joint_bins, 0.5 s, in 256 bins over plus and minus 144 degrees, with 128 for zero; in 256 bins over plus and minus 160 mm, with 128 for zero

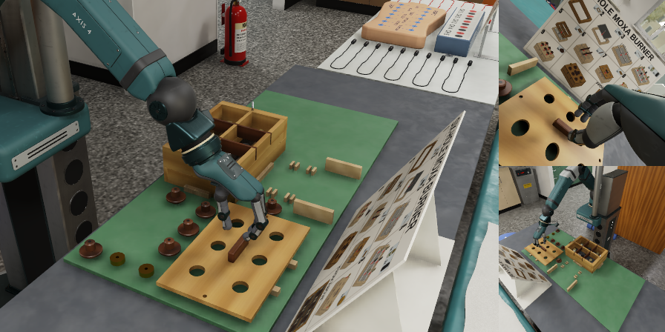R joints -89 38 92 13 0, 56 648 88, 0 0 -100, 2 100 0, 26, tips 15 26 125, 24 67 126, 6 67 126. Torso joints 529. Base. Camera 710 972 664, -77 -36 -53, -44 90 3

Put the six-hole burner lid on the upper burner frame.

128 129 128 127 128 69 128 128 128 128 128 128 128 128 128 128 128 128 128
